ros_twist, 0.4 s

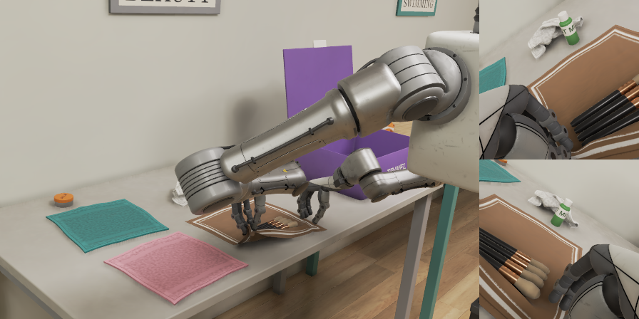R 491 -98 36, 10 8 -99, 99 -1 10, 23, tips 15 31 134, 25 70 136, 6 70 135, -12 71 131. L 517 118 56, -15 -8 -99, -99 0 15, 0, tips 19 -49 132, 26 -59 136, 6 -58 134, -11 -54 132. Base. Camera -357 1099 667, 66 -69 -31, -71 -71 7

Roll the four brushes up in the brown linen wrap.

right_twist: {linear: {x: -0.001, y: -0.001, z: -0.029}, angular: {x: -0.01, y: -0.02, z: 0.00}}
right_gripper: {position: 0.035}
right_thumb: {thumb_x: 0.000, thumb_y: -0.008, thumb_z: -0.001}
right_index: {index_x: 0.000, index_y: 0.010, index_z: 0.000}
right_middle: {middle_x: 0.000, middle_y: 0.008, middle_z: 0.000}
right_ring: {ring_x: 0.000, ring_y: 0.010, ring_z: 0.000}
left_twist: {linear: {x: 0.000, y: 0.000, z: 0.000}, angular: {x: 0.00, y: 0.00, z: 0.00}}
left_gripper: {position: 0.000}
left_thumb: {thumb_x: 0.000, thumb_y: 0.000, thumb_z: 0.000}
left_index: {index_x: 0.000, index_y: 0.000, index_z: 0.000}
left_middle: {middle_x: 0.000, middle_y: 0.000, middle_z: 0.000}
left_ring: {ring_x: 0.000, ring_y: 0.000, ring_z: 0.000}
cmd_vel: {linear: {x: 0.000, y: 0.000}, angular: {z: 0.000}}
